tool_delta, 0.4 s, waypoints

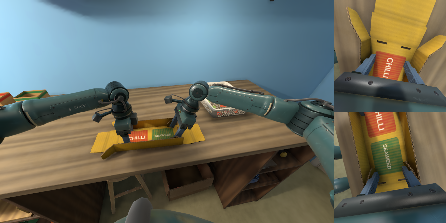R 29 397 372, -39 92 -6, -14 0 99, 64. L -157 403 347, 1 100 0, -14 0 99, 78. Base. Head -10 38. Camera 418, 0 61 79, 100 0 0

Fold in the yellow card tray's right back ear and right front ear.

R485501495500484500501 L500500515500500500500 B500500500
